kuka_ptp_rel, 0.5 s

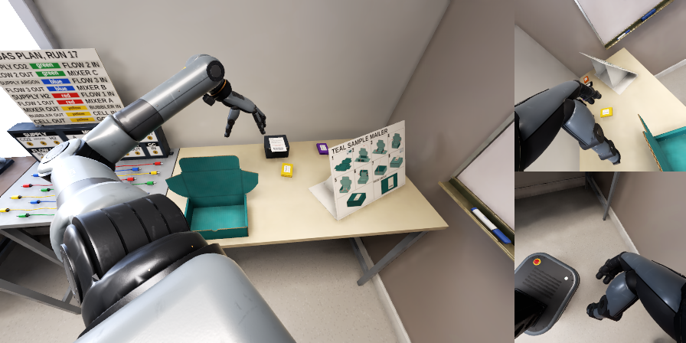R joints -35 24 -14 102 28 -56 8, 196 -286 726, -52 22 -83, 85 3 -53, 52, tips 17 12 124, 27 80 125, 6 81 125, -16 81 121. L joints -26 73 40 109 96 -75 -23, 435 523 1197, -1 0 -100, -90 43 0, 96, tips 16 13 122, 29 -106 124, 6 -107 124, -18 -107 121. Torso joints 818. Base. Head 50 45. Camera 102 63 1576, 45 54 -71, 77 -64 0

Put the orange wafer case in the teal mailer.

R: PTP_REL {A1 0.03, A2 0.00, A3 -0.01, A4 0.01, A5 0.00, A6 -0.06, A7 0.03}
R: GRIP(52.0)
L: PTP_REL {A1 0.10, A2 0.11, A3 -0.16, A4 -0.08, A5 0.01, A6 0.06, A7 0.02}
SET_base({forward 126.7, left -3.1, turn_left -2.75})
